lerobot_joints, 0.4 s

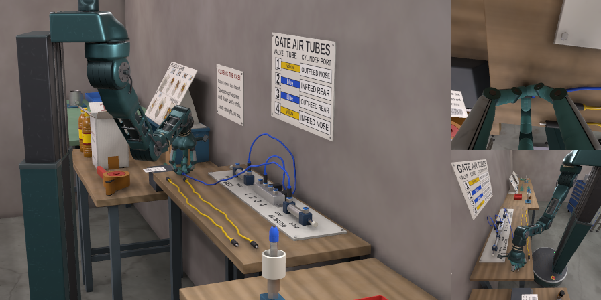R joints -66 31 81 14 -73 161, 273 492 15, -1 1 -100, -8 -100 -1, 5, tips 0 -5 147, 6 4 148, -17 10 152. Torso joints 672. Base. Camera 398 -2044 697, 1 97 -23, 100 -1 -1
{"j1.pos": -65.8, "j2.pos": 30.5, "j3.pos": 81.2, "j4.pos": 13.5, "j5.pos": -73.2, "j6.pos": 161.1, "grip.pos": 3, "thumb_x.pos": 0.0, "thumb_y.pos": -5.2, "thumb_z.pos": 147.0, "index_x.pos": 6.4, "index_y.pos": 3.7, "index_z.pos": 148.3, "middle_x.pos": -16.7, "middle_y.pos": 9.6, "middle_z.pos": 151.9, "t1.pos": 672.0, "forward.pos": 0.0, "left.pos": 0.0, "turn_left.pos": 0.0}

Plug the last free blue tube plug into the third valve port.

{"j1.pos": -65.3, "j2.pos": 30.1, "j3.pos": 87.5, "j4.pos": 13.1, "j5.pos": -78.5, "j6.pos": 159.3, "grip.pos": 23, "thumb_x.pos": 0.0, "thumb_y.pos": 16.9, "thumb_z.pos": 129.3, "index_x.pos": -24.8, "index_y.pos": -14.8, "index_z.pos": 115.7, "middle_x.pos": 25.8, "middle_y.pos": -14.7, "middle_z.pos": 112.6, "t1.pos": 671.9, "forward.pos": 0.0, "left.pos": 0.0, "turn_left.pos": 0.0}
